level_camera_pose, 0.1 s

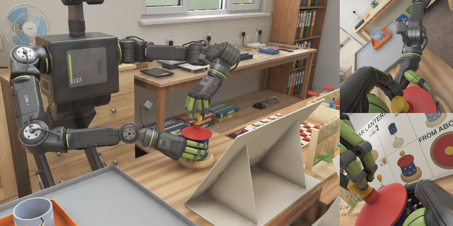R 95 502 1030, 75 32 58, 62 -1 -79, 77, tips 16 2 125, 21 93 126, 5 94 125, -12 92 122, -27 92 108. L 103 406 1035, 0 100 -1, 77 1 64, 23, tips 14 -28 124, 24 -66 125, 6 -66 125, -10 -43 56, -22 -42 51. Base. Camera 1373, 1 36 93, 100 -3 0
R524625508575532558562499421077t500500500i500500500m500500500r500500500l500500500 L526601509500600499577501564023t500500500i500500500m500500500r500500500l500500500 B500500500

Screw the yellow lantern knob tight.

R524626507575533558561500421062t497529498i499484500m500492500r499495501 L526602509500600499575501566025t500502500i500498500m500498500
